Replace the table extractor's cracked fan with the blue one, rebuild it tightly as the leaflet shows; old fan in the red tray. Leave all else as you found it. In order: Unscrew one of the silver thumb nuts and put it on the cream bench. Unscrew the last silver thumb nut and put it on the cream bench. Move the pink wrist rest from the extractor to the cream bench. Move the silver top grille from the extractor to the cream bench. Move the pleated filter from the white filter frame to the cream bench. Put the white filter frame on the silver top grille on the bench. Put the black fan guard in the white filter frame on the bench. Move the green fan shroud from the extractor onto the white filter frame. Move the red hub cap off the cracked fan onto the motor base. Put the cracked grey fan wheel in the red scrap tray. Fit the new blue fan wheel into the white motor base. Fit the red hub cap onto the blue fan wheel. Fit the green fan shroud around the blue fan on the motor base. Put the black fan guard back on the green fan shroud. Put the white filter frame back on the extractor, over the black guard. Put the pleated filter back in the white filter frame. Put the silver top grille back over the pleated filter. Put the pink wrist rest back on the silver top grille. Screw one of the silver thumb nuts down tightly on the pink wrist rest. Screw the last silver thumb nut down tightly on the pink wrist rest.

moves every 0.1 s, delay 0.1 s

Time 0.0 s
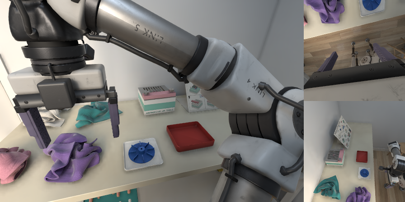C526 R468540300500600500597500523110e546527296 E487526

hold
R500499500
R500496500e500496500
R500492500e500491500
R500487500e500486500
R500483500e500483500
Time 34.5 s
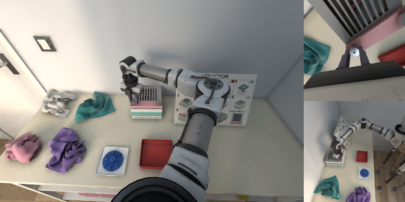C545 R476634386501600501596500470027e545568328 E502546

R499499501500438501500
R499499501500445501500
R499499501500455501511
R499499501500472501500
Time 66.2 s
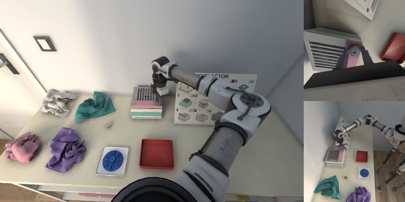C545 R511634385500600501519500402038e565569313 E502546

R500500500500564500500e500500500
R500500500500563500500
R500500500500563500500
R500500500500563500500
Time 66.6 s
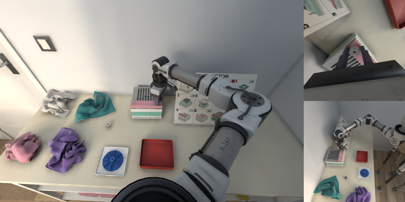C545 R511634385500600501444501417038e565569313 E502546

R500500500499563500500
R500500500499563500500
R500500500500563500500
R500500500500563500500
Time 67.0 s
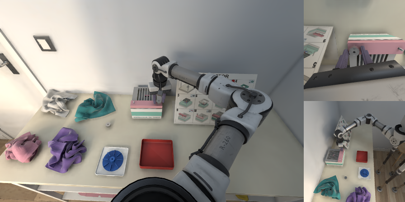C545 R511634386500600500400500492038e565567313 E502546

R500500500500563500500
R500500500499563500500e499498501
R500500500499563500500
R500500500500564499500
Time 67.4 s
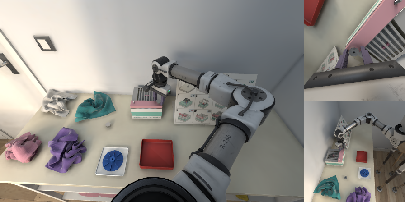C545 R511634386500600501430500572038e564565313 E502546

R500501500500562499500
R500500500500555500500
R501500500499545500479
R500500500499527500500
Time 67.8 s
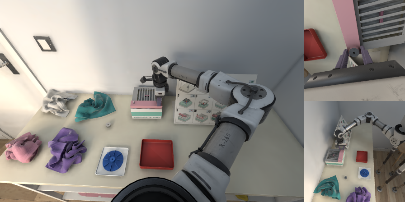C545 R511635386500600501508499600038e564563313 E502546

R500500500500511500500
hold
hold
hold
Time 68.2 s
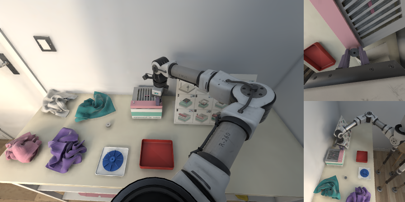C545 R511635385500600500532500595027e564562313 E502546

R500500500500497500490
R500499500500484500500
R500499500500467500500
R500499500501452500500
R500499501501443500500
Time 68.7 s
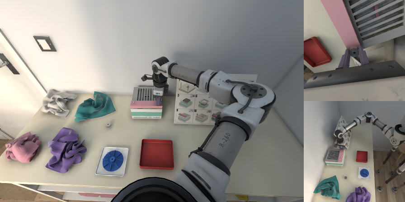C545 R511635385500600500511500599027e564562313 E502546

R500499501501438501500
R500499501501437501500
R500499501501437501500
R500499501501436501500
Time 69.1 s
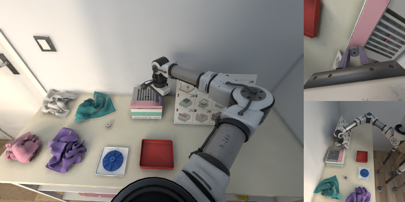C545 R511635385500600500433500574027e564565313 E502546

R500499501501436501500
R500499502501437501500e502508499
R500499502501437501500
R499499502501437501500
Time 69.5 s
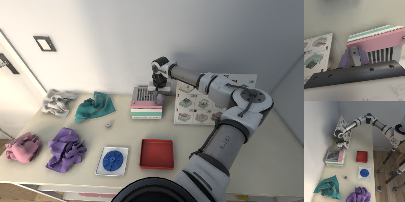C545 R511635385501600500401501484027e565567313 E502546

R499499502500437501500
R499499502500437501500
R499499501500436501500
R499499501500436501500
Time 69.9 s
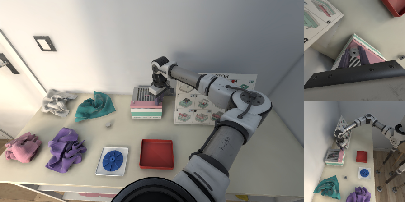C545 R511635385501600500441501419027e565568313 E502546

R499499501500437501500
R499499501500437501500
R499499501500436501500
R499499501500436501500
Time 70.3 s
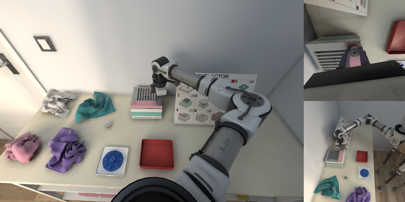C545 R512635385501600501525501403027e565569313 E502546

R499499501499437501500
R499499500499437501500
R499499500500437501500
R499499500500438501500
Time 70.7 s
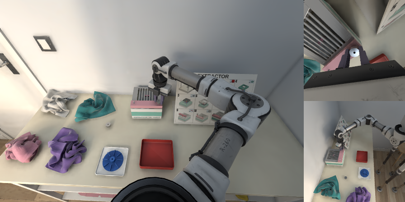C545 R511634385501600501591500459027e565571313 E502546

R499499500500445501500
R499499500500456501511
R500499500500473500500
R500499500500488500500
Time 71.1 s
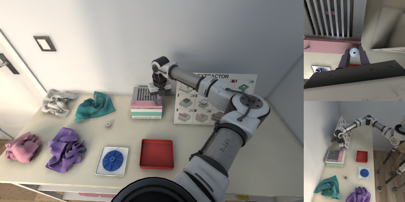C545 R511634385501600501594499534027e565571313 E502546

R500500500500496501500
hold
R500500500
hold
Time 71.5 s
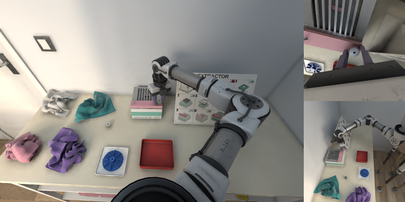C545 R511634386500600501589500545038e565571313 E502546

hold
hold
R500500500500517500500e501503499
R500500500500535500500
R500500500499550500500
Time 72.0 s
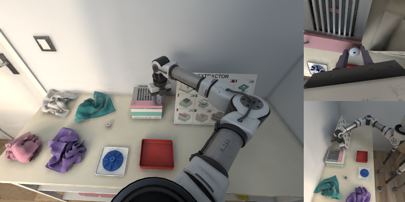C545 R511634385500600501595500531038e565572313 E502546

R500500500499558500500
R500500500500562499500
R500500500500563499500
R500500500500563500500
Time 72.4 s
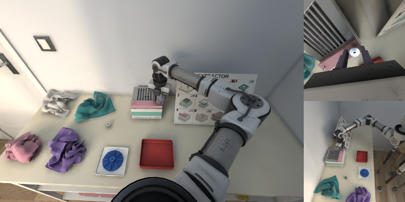C545 R511634386501600501588500452038e565571313 E502546

R500500500500564501500
R500500500500564500500e500499500
R500500500499563500500
R500500500500563500500
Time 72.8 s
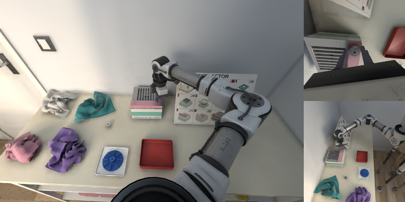C545 R511634386501600501518501402038e565570313 E502546

R500500500500563500500
R500500500500563500500
R500500500500563500500
R500500500499563500500e500500500
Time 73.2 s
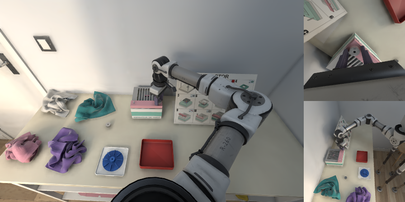C545 R511634386500600501427501432038e565568313 E502546

R500500500499563500500
R500501500500563500500
R500500499500563499500
R500500499500563500500
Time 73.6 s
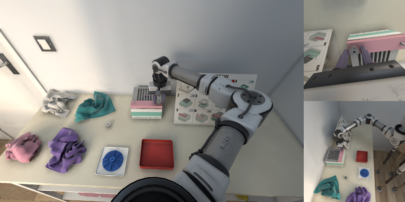C545 R511635386500600501400500503038e565568313 E502546

R500500500500564500500
R500500500499564500500
R500500500499563500500
R500500500499563500500
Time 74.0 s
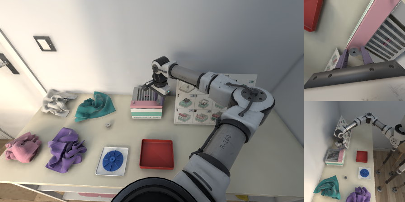C545 R511634385500600500440500580038e564565313 E502546

R500500500500562499500
R500500500500555499500
R500500500500545500479e499499501
R500500500500527500500
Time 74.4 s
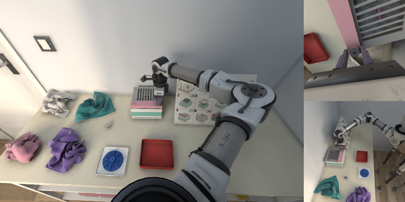C545 R511634385501600501517499599038e564562313 E502546

hold
R500500500
R500500500500500500500
hold
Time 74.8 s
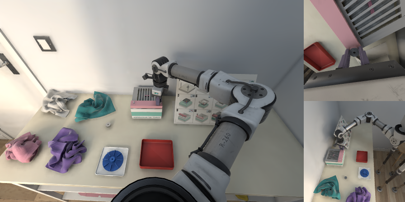C545 R511634385501600501532499595027e564562313 E502546

R500500500500497500490
R500500500500483500490
R500499500500467501500
R500499500500452501500
R500499501500442500500
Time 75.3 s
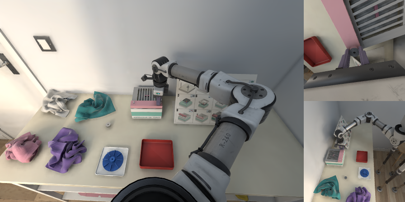C545 R511634385500600501502499600027e564563313 E502546

R500499501500438500500
R500499501500437501500
R500499501500437501500
R500499501501436501500
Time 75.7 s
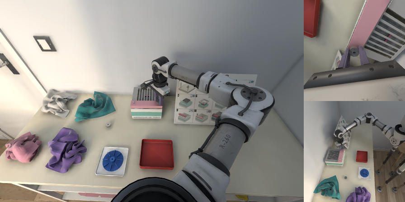C545 R511634385500600500425500566027e564565313 E502546

R500498501501436501500
R500498501501437501500
R499498501501437501500
R499498501501437501500
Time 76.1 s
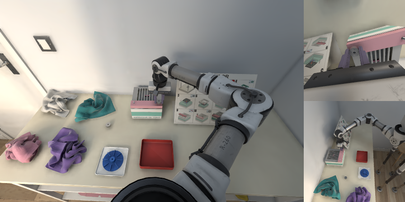C545 R511634385501600500400501494027e565567313 E502546

R499498501501437501500
R499498501500437501500
R499498501500436501500
R499497501500436501500
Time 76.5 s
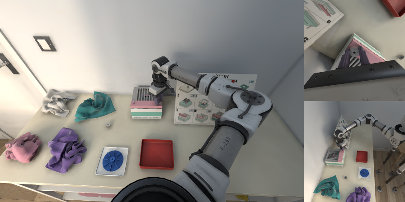C545 R511634385501600500441501419027e565568313 E502546

R499497501500437501500
R499497501500437501500
R499497501500437501500e500507501
R499497501500436501500
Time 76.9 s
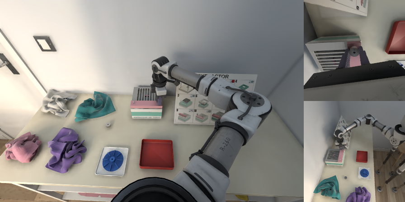C545 R511634385501600501526500404027e565569313 E502546

R499497501500436501500
R499500500500437500500
R500500500500437500500
R500499500500438500500
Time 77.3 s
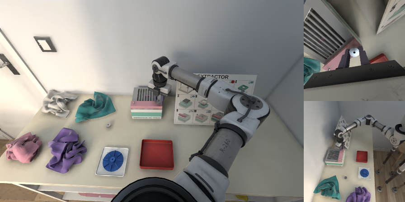C545 R511634386500600501592500460027e565572313 E502546

R500499500500445500500
R500500500500455500500
R500500500500473500500
hold
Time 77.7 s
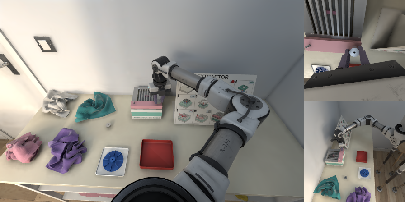C545 R511634385500600500594499535027e565572313 E502546

R500500500500498500500
R500500500
hold
R500498500
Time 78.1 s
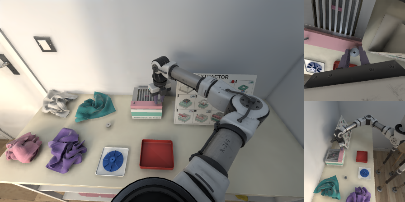C545 R511634385500600500590499544027e565572313 E502546

R500491500
R499483499500501500500
R494482497500504500500
R486487492500507500500
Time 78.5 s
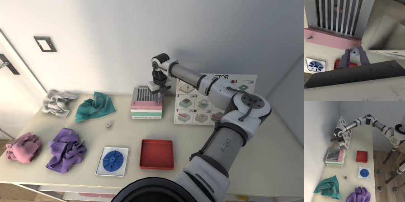C545 R511630385500600501590499543027e565570313 E502546

R472497485500512500500
R460506479500516500500
R453515475499518500500
R452520474499519500500e487511513
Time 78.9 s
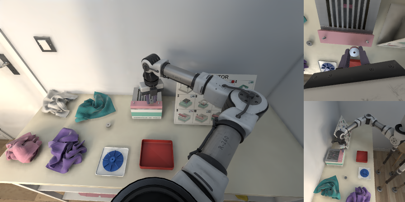C545 R498630379501600501597499526027e563568315 E502546

R451522474500520500500
R451522474500520501500
R452522474500520501500
R452522474500520500500
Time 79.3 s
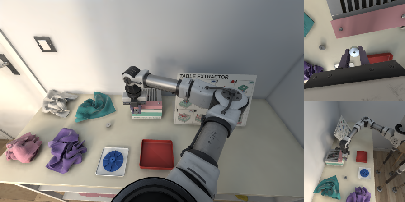C545 R476640367500600501600500495027e554574323 E502546

R452522474500520500500
R452522474500520500500
R452522474500520501500
R452523474499520500500
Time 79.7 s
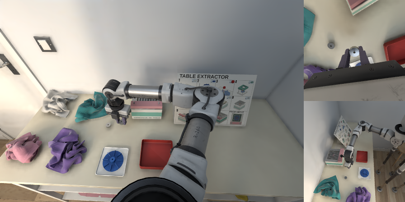C545 R459648358501600501596500471027e545577329 E502546

R453524475499519500500
R457526477500517500500e462520513
R468526482501511501500e471520508
R480525488e481517504
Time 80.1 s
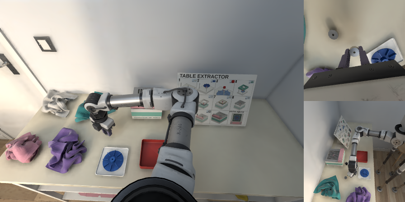C545 R440657349501600500585500448027e529583335 E502546

R491520495e491511501
R497515498500500500511e495509500
R500509500
hold
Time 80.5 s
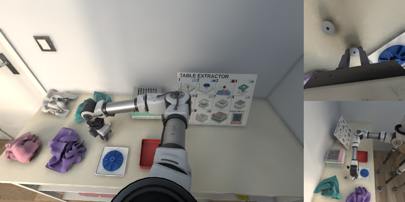C545 R436665346501600501584500446027e524589336 E502546

hold
hold
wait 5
R500500501
hold
